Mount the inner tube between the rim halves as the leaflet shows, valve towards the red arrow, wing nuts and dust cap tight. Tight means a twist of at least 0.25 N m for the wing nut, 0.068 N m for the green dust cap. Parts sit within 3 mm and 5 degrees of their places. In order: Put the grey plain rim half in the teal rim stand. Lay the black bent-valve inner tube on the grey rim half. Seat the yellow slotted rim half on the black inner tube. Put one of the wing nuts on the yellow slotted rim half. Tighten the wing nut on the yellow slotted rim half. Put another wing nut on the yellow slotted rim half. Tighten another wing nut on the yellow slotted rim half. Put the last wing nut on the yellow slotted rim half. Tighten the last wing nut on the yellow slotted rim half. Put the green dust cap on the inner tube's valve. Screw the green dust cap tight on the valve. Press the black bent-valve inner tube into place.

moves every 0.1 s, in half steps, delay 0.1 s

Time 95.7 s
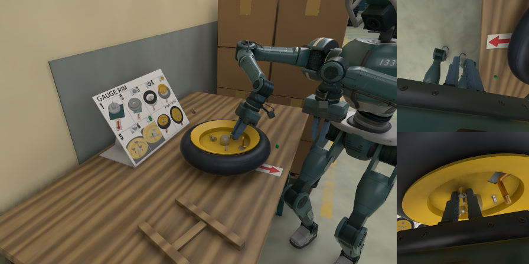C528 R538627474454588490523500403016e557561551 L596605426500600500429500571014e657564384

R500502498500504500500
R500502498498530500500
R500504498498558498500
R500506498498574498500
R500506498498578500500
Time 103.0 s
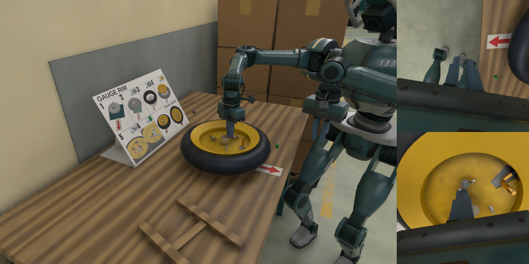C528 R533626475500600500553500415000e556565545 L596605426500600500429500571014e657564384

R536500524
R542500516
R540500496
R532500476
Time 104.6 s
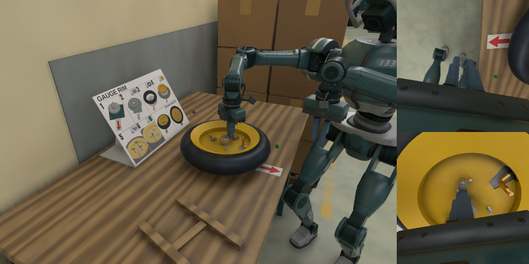C528 R533627474500600500553500415000e556566546 L596605426500600500429500571014e657564384

R530500530
R536500524
R526492514
R510480504500498498510
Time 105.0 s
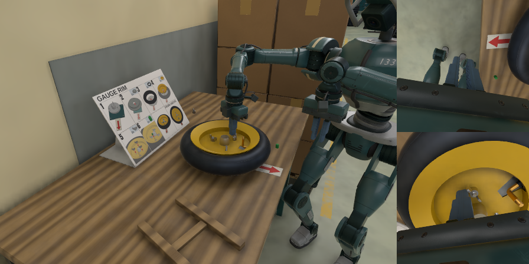C528 R539627480500600500553500415000e557565552 L596605426500600500429500571014e657564384

R502480492500490500509
R498486484500480500518
R498492478500472500500
R498496476500468500517
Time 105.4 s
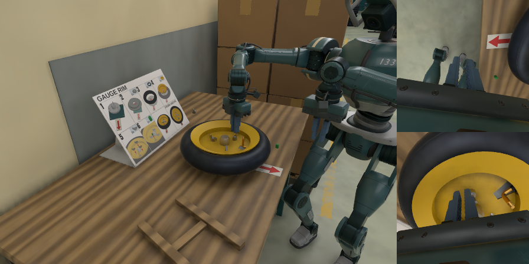C528 R539623479500600500558500419010e557564551 L596605426500600500429500571014e657564384

R498500478500468500500
R498502482500472500500
R498502490500484500500
hold
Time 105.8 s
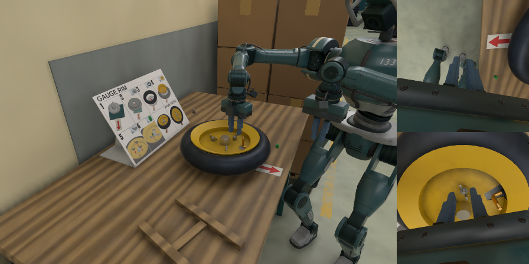C528 R539623474500600500575500434027e556564547 L596605426500600500429500571014e657564384

hold
R500500500
R500502500
R500512500500506500500
R500524502502512500500
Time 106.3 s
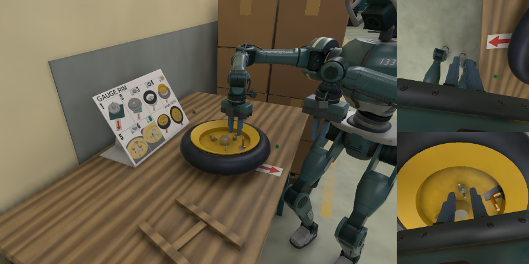C528 R539623474500600500576500435027e556564546 L596605426500600500429500571014e657564384

R500530502502510500500
R500526500500504500473
R500516500
hold
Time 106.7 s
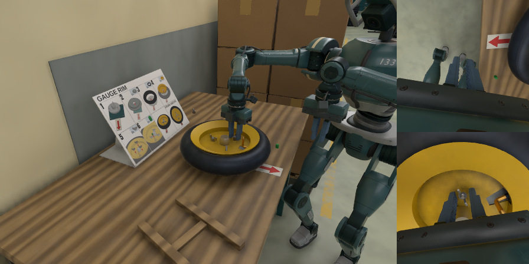C528 R539629474500600500572500431020e556566546 L596605426500600500429500571014e657564384

hold
R500502500500508500500
R500502500500546500500
R500502500500588500500e500496498
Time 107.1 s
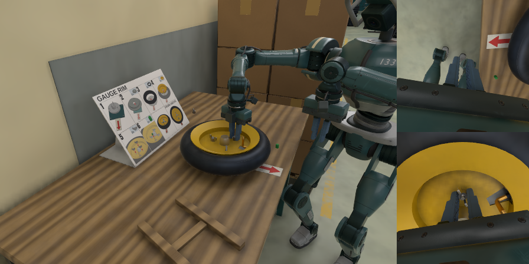C528 R539629474500600500568500427016e556566546 L596605426500600500429500571014e657564384

R500502500500608500500
R500502500500610500500
R500502500500594500500
R500502500498576500500
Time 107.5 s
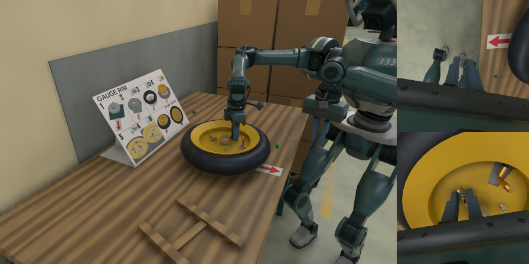C528 R539629474500600501501501400016e556566545 L596605426500600500429500571014e657564384

R500502500498566500500
R500502500500562500500e500496498
R500502500500546500500
R500502500500530500500
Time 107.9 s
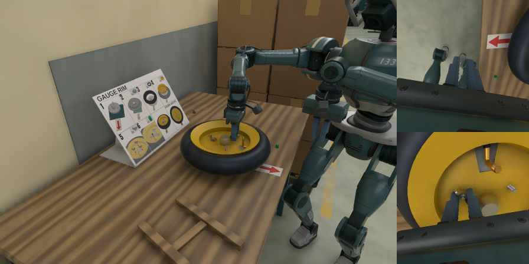C528 R539629474500600500454500411017e556566546 L596605426500600500429500571014e657563384

R500502500500524498500
R500502500500522498500
R500502500500522500500
R500502500500522500500
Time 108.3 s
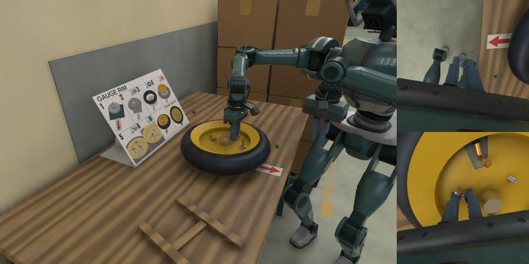C528 R539629474500600500442500418017e556566546 L596605426500600500429500571014e657563384

R500502500500522500500
R500500500500496500500
hold
hold
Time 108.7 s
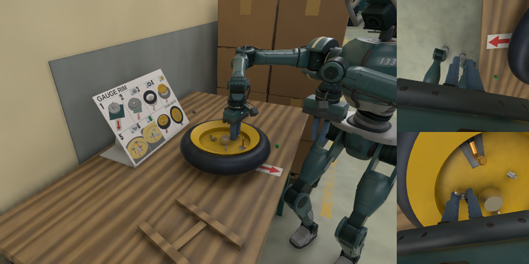C528 R539629474500600500438500421017e556566546 L596605426500600500429500571014e657563384

hold
hold
R500500500500500500511
hold
hold
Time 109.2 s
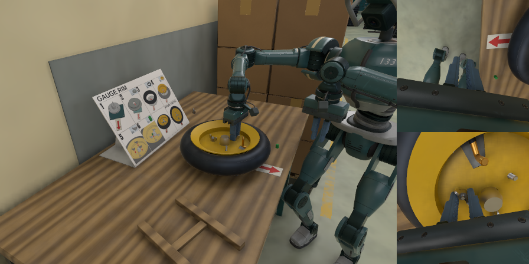C528 R539629474500600500438500421023e556566546 L596605426500600500429500571014e657563384

hold
R500498500
R500490500
R500478500
R500458500
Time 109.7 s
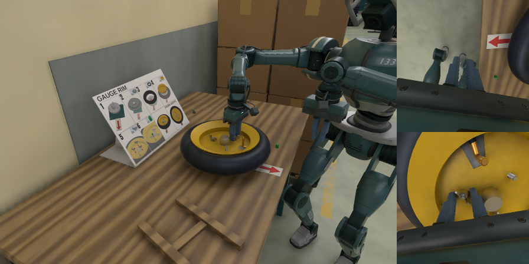C528 R539628474500600500439500421028e556566546 L596605426500600500429500571014e657563384

R500440500
R500432500
R500436500
R500450500
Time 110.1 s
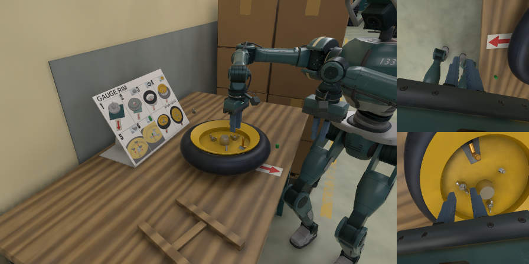C528 R539616474500600500439500421028e557560546 L596605426500600500429500571014e657563384

R500468498
R500486500
hold
hold
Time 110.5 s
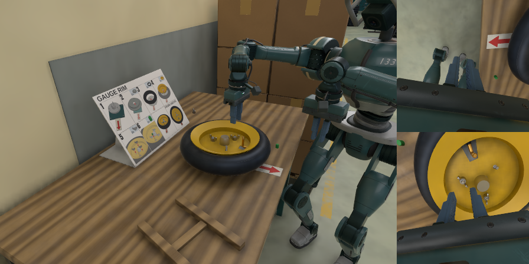C528 R539610474500600500439500421028e557559546 L596605426500600500429500571014e657563384

R500500500
R500500502
R496502510
R490502524502504502500
R479504548502508502500
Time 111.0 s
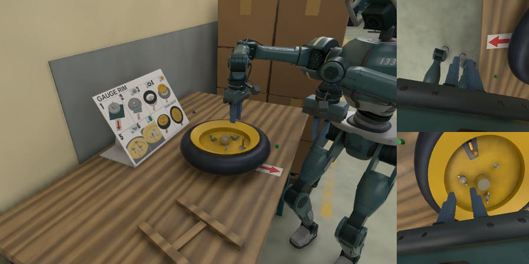C528 R538610476500600501438500422028e557559548 L596605426500600500429500571014e657563384

R471506570504510504500
R463508592504512504500
R459508602504514506500
R457510606506516506500e523502574
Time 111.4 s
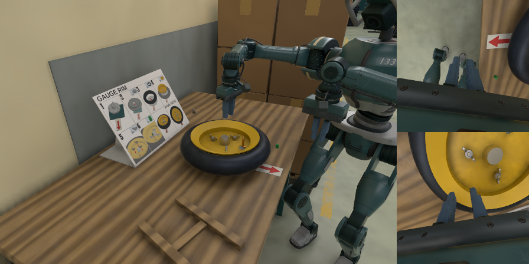C528 R531611494497600503431500427028e560560561 L596605426500600500429500571014e657563384

R457510608506516506500
R457508606506516506500
R457508608506516506500
R457510608508516504500
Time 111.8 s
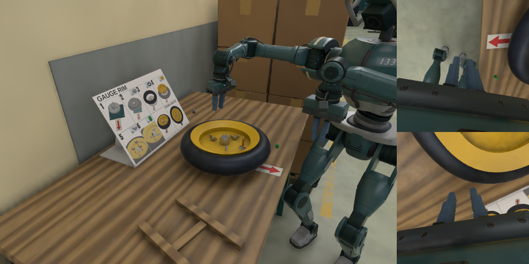C528 R523613513493600507424500435028e564561572 L596605426500600500429500571014e657564384

R457510606508516504503
R455510605508516504500
R457512604506516506500
R459520602506516506500
